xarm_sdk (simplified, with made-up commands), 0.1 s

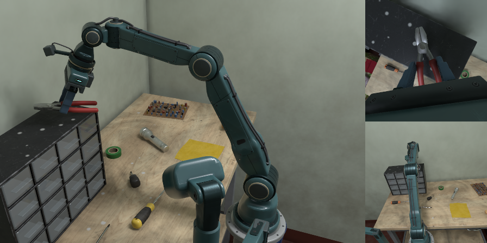R 561 86 359, 40 22 -89, 61 -79 7, 48. Camera -58 804 804, 30 -82 -49, -94 -35 1
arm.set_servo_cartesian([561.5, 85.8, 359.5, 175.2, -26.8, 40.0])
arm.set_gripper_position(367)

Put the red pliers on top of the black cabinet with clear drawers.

arm.set_servo_cartesian([594.8, 114.0, 343.6, 176.2, -26.2, 39.5])
arm.set_gripper_position(290)
